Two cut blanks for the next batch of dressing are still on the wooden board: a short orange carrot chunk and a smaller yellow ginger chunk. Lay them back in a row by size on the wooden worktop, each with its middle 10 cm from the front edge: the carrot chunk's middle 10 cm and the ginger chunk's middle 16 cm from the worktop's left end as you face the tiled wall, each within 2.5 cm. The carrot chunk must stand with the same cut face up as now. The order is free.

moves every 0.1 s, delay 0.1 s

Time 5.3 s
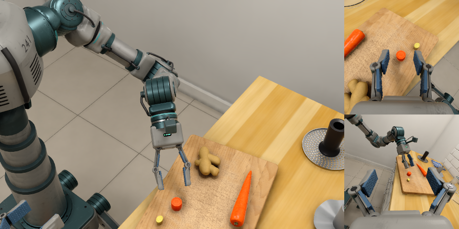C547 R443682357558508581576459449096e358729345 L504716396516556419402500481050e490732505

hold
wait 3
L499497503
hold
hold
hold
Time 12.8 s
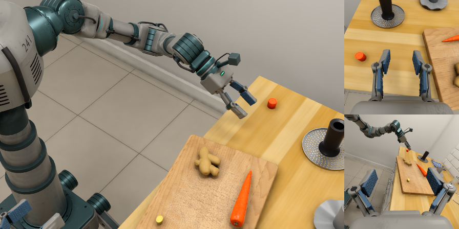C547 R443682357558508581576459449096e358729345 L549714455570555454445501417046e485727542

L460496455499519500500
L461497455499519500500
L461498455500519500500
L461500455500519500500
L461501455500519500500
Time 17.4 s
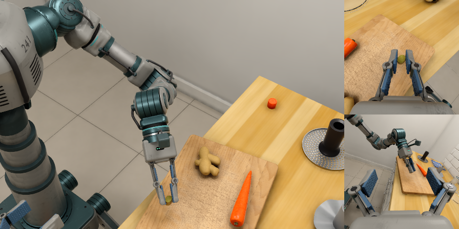C547 R443682356558508581576459449096e358729345 L502715389521555419403500475016e490732497

L535492544500486500500
L536494544500485500500
L537496544500484500500
L537497544500483500500e497499526
L537498545500482500500
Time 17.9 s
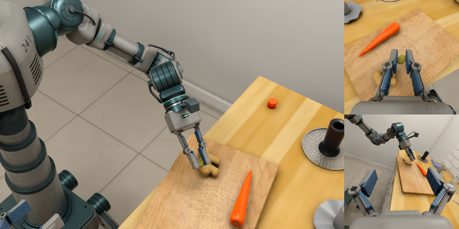C547 R443682357558508581576459449096e358729345 L521712412540555426412500452016e492729515

L536500545500482500500
L536502545500482500500
L536503545500482500500
L537504545501483500500
L536506545501484500500
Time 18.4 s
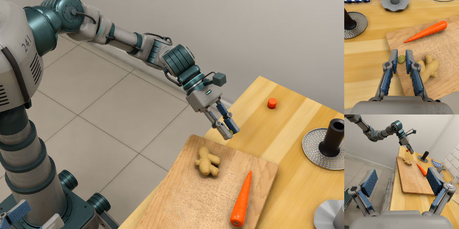C547 R443682357558508581576459449096e358729345 L540712436561555443432499427016e489728530

L535508545500485500500
L534512544500486499500
L533516542500488499500
L529522536500491500500
L522526529500494500500
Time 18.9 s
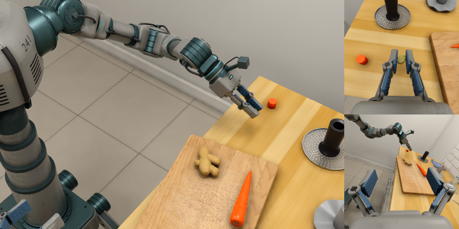C547 R443682357558508581576459449096e358728345 L559718460574555460453500412016e484727542

L513527519
L505524509
L501516503
L499509501
hold
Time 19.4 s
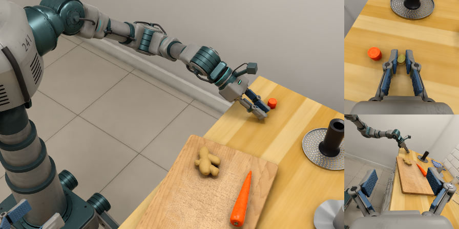C547 R443682357558508581576459449096e358728345 L566731469576555464458500409016e479729547

hold
L499498500
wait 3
L498498500
L498498499
hold
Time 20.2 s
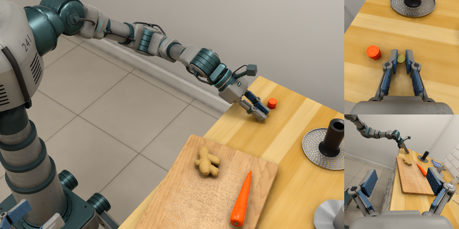C547 R443682357558508581576459449096e358728345 L566732469576555464458500409016e478730547

hold
hold
L499498501500500500524
hold
L499499500
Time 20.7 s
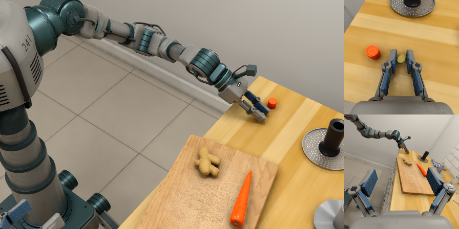C547 R443682357558508581576459449096e358728345 L565732468576555464458500409025e478730547

hold
hold
hold
L498494501
L496488502
L492480504
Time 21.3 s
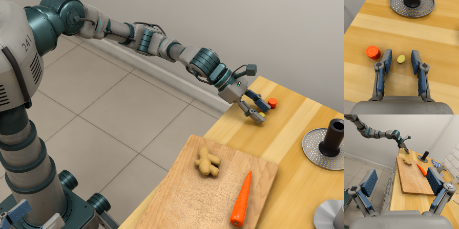C547 R443682357558508581576459449096e358728345 L565731468576555464458500409040e478730547

L487472507
L483466509500500500524
L479463511
L476464512500500500540
L477468512500500500540
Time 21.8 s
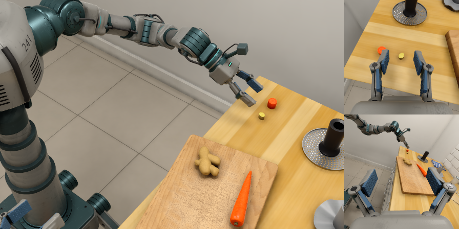C547 R443682357558508581576459449096e358728345 L557715472576554464457500410059e480724552

L480473510500499500528
L484480508
L490487505500500501500
L495494502
L498497501
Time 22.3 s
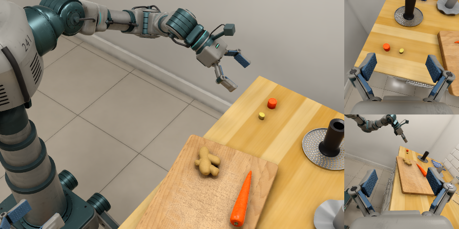C547 R443682357558508581576459449096e358728345 L548705476576555464458500409096e480719556

hold
hold
hold
hold
hold
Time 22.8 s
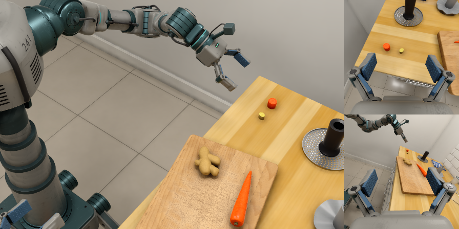C547 R443682357558508581576459449096e358728345 L548705476576555464458500409096e480719556

hold
hold
hold
hold
hold
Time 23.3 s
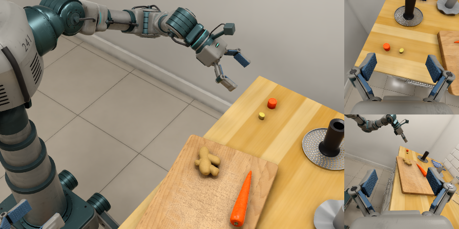C547 R443682357558508581576459449096e358728345 L548705476576555464458500409096e480719556

done
